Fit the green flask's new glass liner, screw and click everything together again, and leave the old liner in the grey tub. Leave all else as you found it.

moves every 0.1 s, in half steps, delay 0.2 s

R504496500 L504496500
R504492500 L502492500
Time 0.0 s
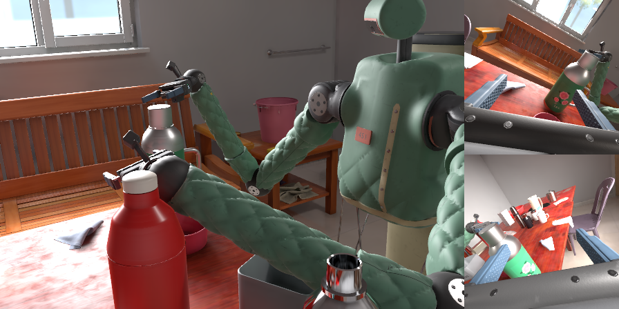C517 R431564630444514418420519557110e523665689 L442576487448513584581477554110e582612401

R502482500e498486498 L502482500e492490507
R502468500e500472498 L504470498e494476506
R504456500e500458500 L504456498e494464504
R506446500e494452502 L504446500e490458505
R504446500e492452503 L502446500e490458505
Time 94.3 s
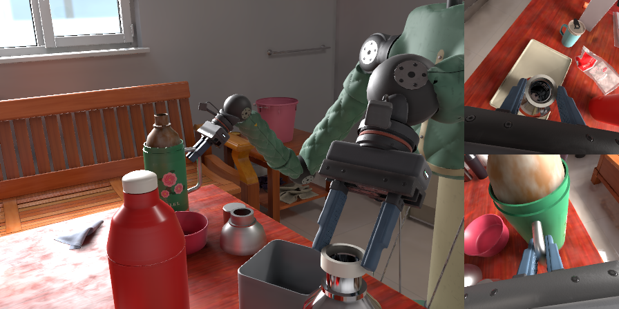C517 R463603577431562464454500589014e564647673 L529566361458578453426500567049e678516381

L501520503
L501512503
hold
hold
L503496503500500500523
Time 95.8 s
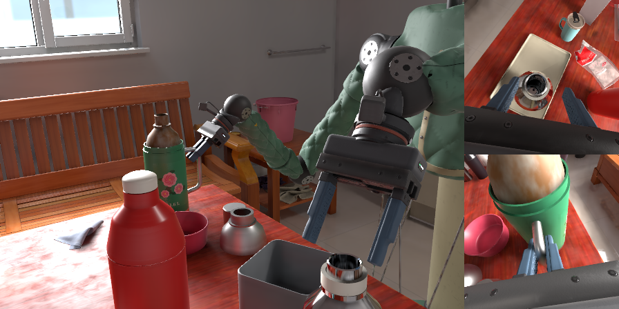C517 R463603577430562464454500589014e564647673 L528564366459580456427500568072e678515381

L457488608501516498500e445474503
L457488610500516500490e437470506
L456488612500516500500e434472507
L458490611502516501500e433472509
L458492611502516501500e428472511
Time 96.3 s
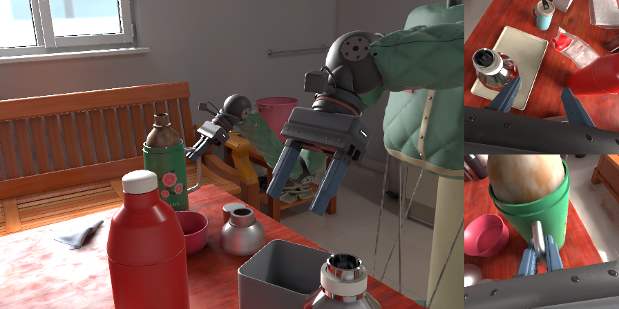C517 R463603577431562464454500589014e564647673 L518561392453580462437500578062e667508382

L457492608500516500500e425472514
L457492610500516500500e421472517
L458492611500516500500e418476520
L459492609501516498500e417478522
L459494609501518498500e418476525
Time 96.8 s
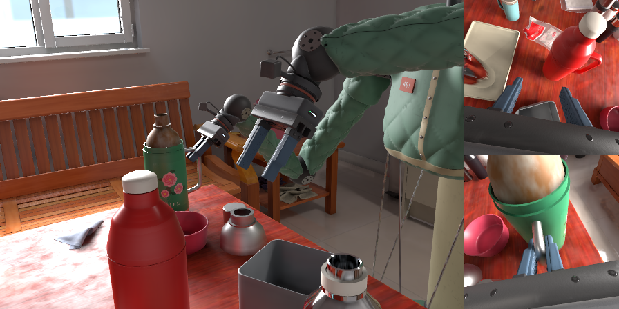C517 R463603577431562464454500589014e564647673 L506559421448580469449500586062e650501385

L458492612500518500500e412480529
L458492611500516500500e413480531
L459494609502516501500e414482536
L457494610502516501500e412482539
L459494609500516500500e411486541
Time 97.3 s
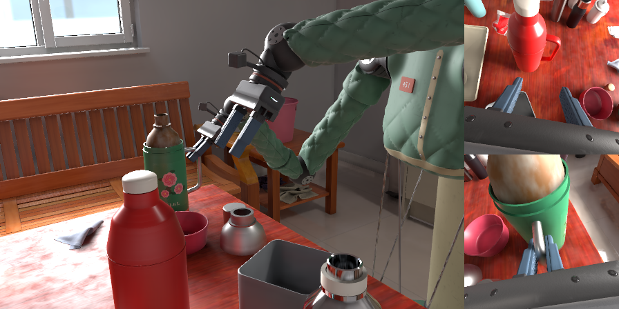C517 R463603577431562464454500589014e564647673 L494558450445580478463500593062e630494392

L459492609500516500500e413488544
L459494609500516500500e413490548
L460494607500516500500e414494551
L459494609502516501500e414494555
L459494609502516501500e419496555
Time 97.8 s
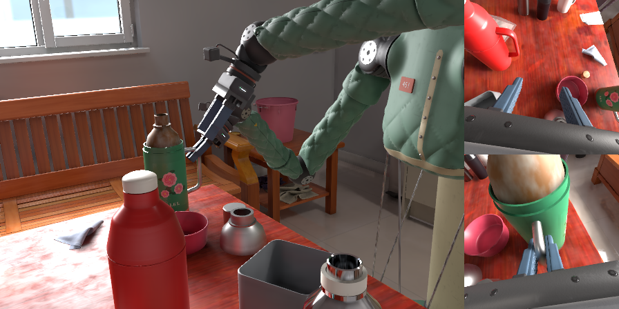C517 R463603578431562464454500589014e564647673 L483558479443581486477500597062e609489403

L459494609500518500500e419498559
L462494608499518502500e423500561
L461496605499516502500e425506562
L462498608502516501500e423510565
L461496605502516501500e427510567
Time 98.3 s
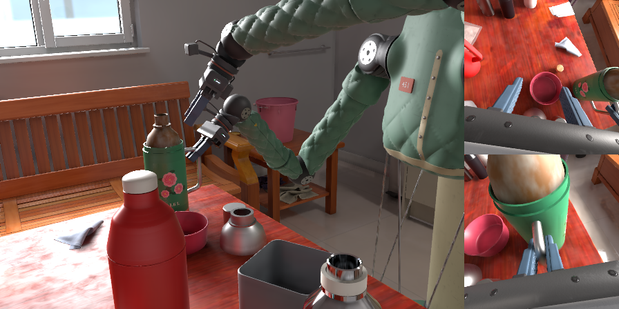C517 R463603578431562464454500589014e564647673 L471557509441581495492500600062e589485418

L461494605500516500500e430512570
L462498603500516500500e431518571
L463500606502516501500e433520574
L463500606502516501500e436520575
L463502606500516500500e437526580
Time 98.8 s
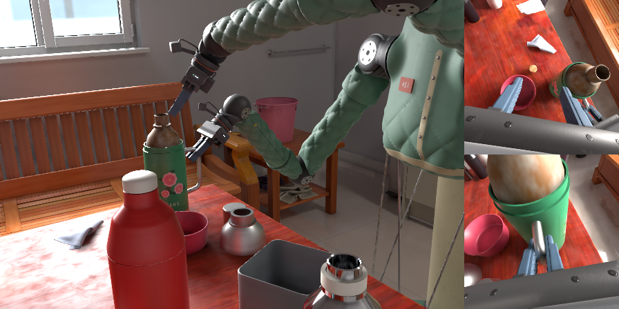C517 R463603578431562464454500589014e563647673 L460557537442581504507500600062e570486437

L462504601499516502500e441528579
L466504592501514503500e448528574
L476502574502512501500
L485500548500508500500
L493498521
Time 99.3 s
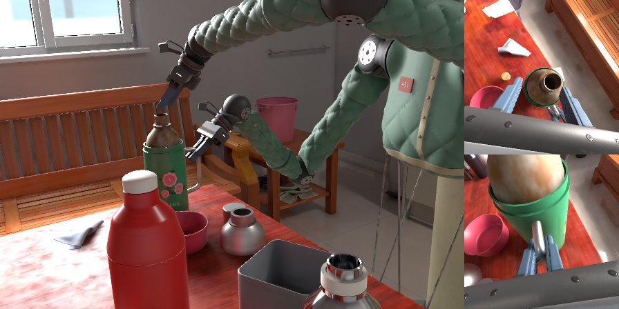C517 R463603578431562464454500589014e563647673 L449559565443581512521500598062e556490457

hold
hold
hold
hold
hold
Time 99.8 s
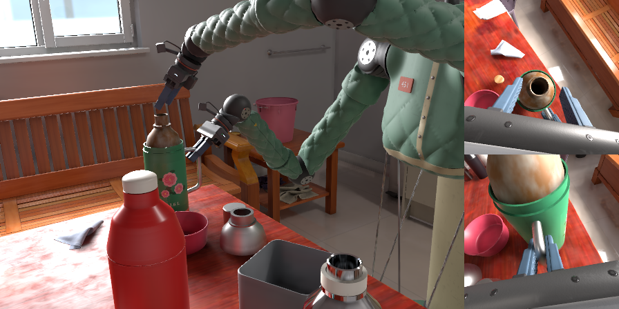C517 R463603578431562464454500589014e563647673 L447559569443581513523500597062e553491462

L505496498
L506498496
hold
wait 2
L498510499
L496524500
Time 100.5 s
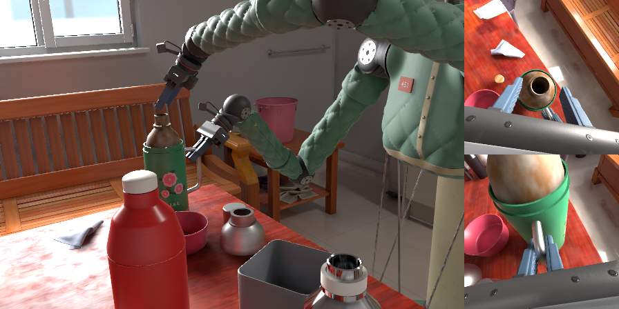C517 R463603578431562464454500589014e563647673 L448559569443581513523500597062e553491461

L494536500
L493540501
L496536500
L500524500
L503508499
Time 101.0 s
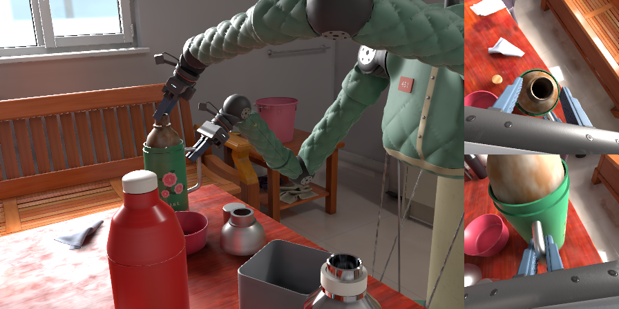C517 R463603578431562464454500589014e563647673 L446568569443581513523500597062e551496462

hold
hold
L504496500502500501471
Le494506508
hold
L502496501
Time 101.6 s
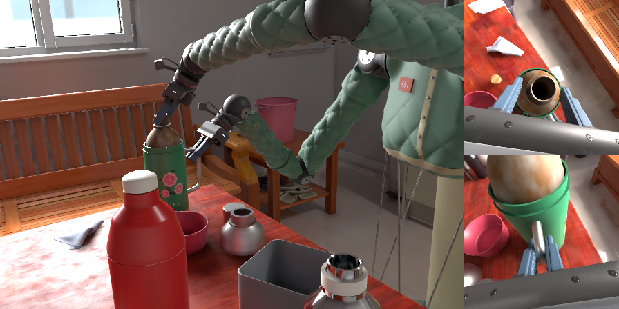C517 R463603578431562464454500589014e563647673 L445570569443581514523500597058e551498462

hold
L503496499500500500494
L503490499
L503480499
L503470499
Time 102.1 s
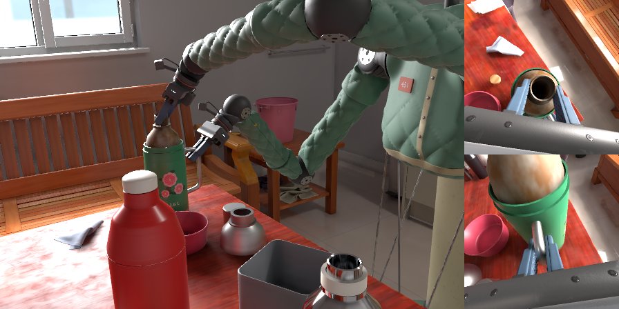C517 R463603578431562464454500589014e563647673 L445571569443581514523500597039e551497463

L505466498
L505472498
hold
hold
hold
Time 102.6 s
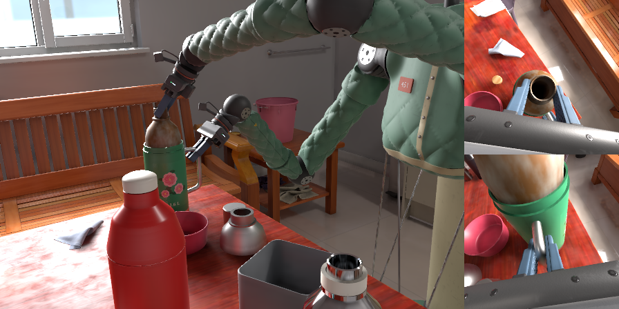C517 R463603578431562464454500589014e563647673 L445565569443581513523500597039e552494462

L503474499
L503450499
L504422500
L504402500501500503500e508470508
L503390499e511462511
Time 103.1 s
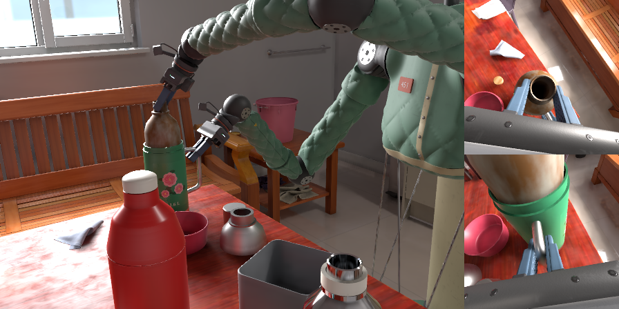C517 R463603578431562464454500589014e563647673 L445559569444581513523500597039e552493462

L503386499
L503386499
L503388497
L504396495
L506406490
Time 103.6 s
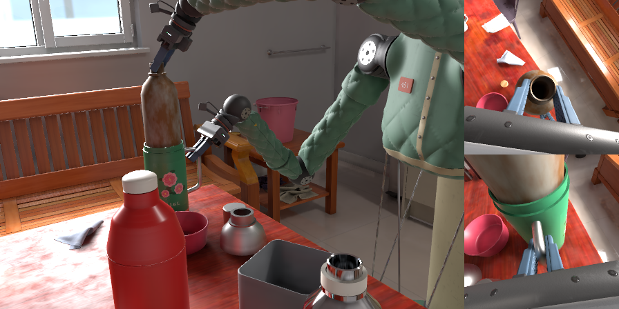C517 R463603578431562464454500589014e563647673 L445530569443581514523500597039e557481463

L512436470501496503500e513478495
L522462446501492503500e520486472
L534482419499488502500e529496447
L543494403500486500500e535502437
L546498395500486500500e543502429
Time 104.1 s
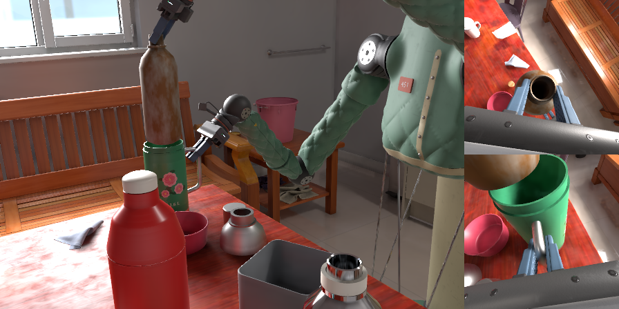C517 R463603578431562464454500589014e563647673 L448514561442581512519500598039e563472460

L548502399500486500500e544504431
L550502400500486500500e545506432
L553504399500486500500e551508430
L553504399500486500500e552508433
L554506401500486500500e553510435
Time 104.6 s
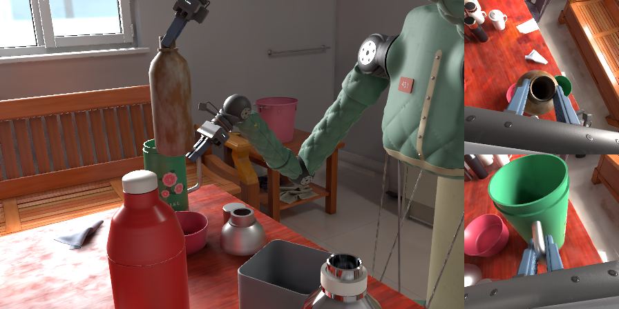C517 R463603578431562464454500589014e563647673 L460515534441581504506500600039e577470440

L557506405500486500500e554514438
L560506403500484500500e558516438
L559506405500484500500e559516440
L559506405502486501500e563518442
L561508404500486500500e568522441
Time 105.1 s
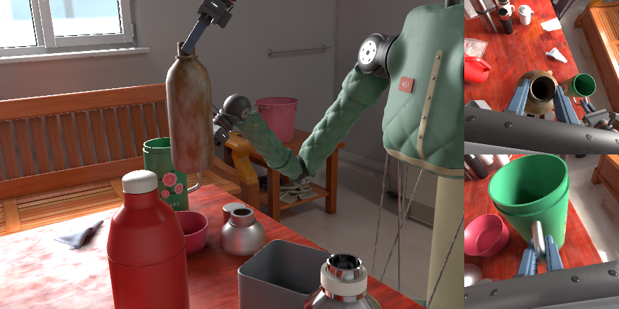C517 R463603578431562464454500589014e564647673 L474518508441581495493500600039e594471422

L563510405500486500500e566524445
L564510408499486502500e569524449
L565510410499486502500e571526449
L570514410500484500500e572530452
L568514414503486499500e570532456
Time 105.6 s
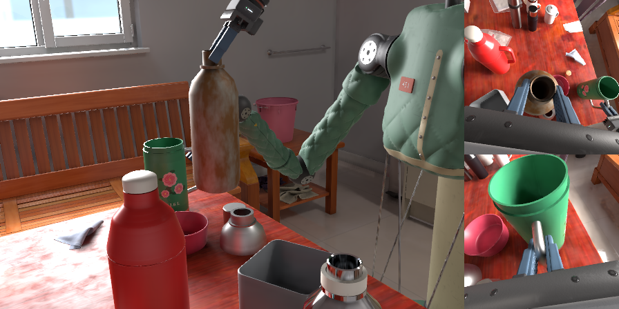C517 R463603578431562464454500589014e564647673 L491521483442580488480500598039e614475406

L568516415502486501500e571536458
L569518416500486500500e573538461
L571526419500484500500e571540465
L569534423500484500500e570544466
L566542430500486500500e563546472
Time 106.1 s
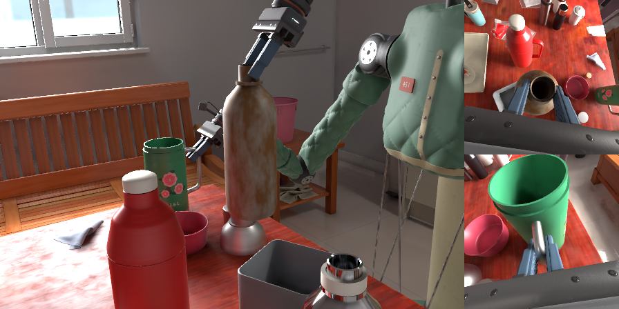C517 R463603578430562464454500589014e564647673 L508527459444581480467500594039e637483394

L559544440500488500500e556548475
L543536459500490500500e537534483
L528524475500492500500
L515510489
hold
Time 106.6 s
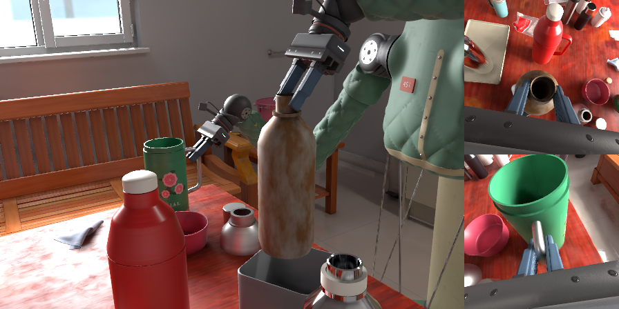C517 R463603577431563465454500589014e564647673 L523539442447581474456500590039e655495386

hold
hold
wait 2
L500494504
L500492506
hold
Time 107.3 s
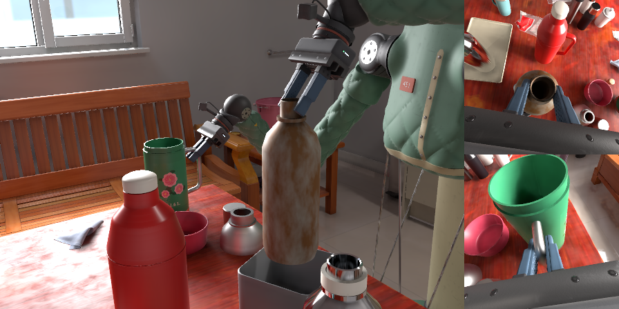C517 R463603577431563464454500589014e564647673 L524540441447581473455500589039e658496385

hold
hold
L502516505
L501540507
L502566505e482522497
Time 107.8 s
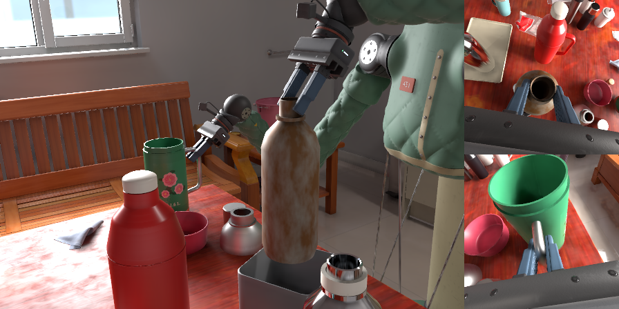C517 R463603577431562464454500589014e564647673 L524540442447581473455500589039e657496385

L503586503501500498500e483526495
L504594502e478530495
L503586503e476530496
L503566503e480526496
L503540503e483516499
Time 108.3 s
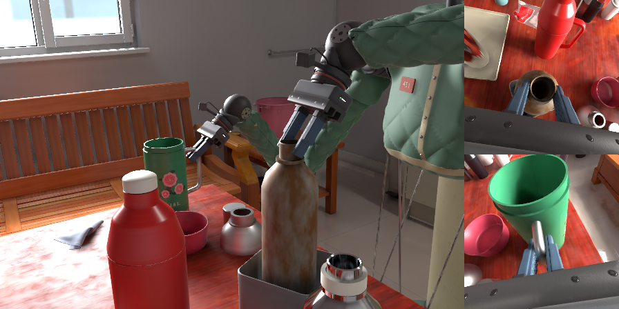C517 R463603577431563464454500589014e564647673 L524561442447580473455500589039e655502384

L503524503e485508500
L503516503
L503508503
hold
L501498503
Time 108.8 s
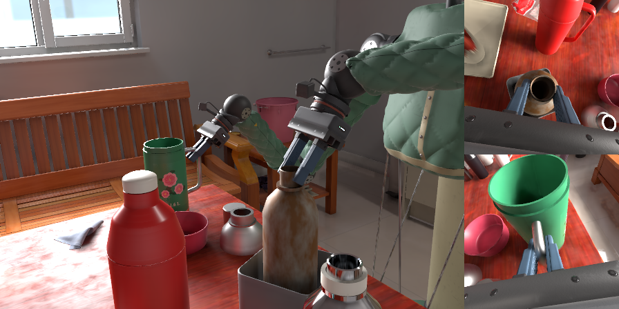C517 R463603577431562464454500589014e564647673 L524572442447581474455500589039e653507383

hold
L501500503500500500523
L501500503
hold
hold
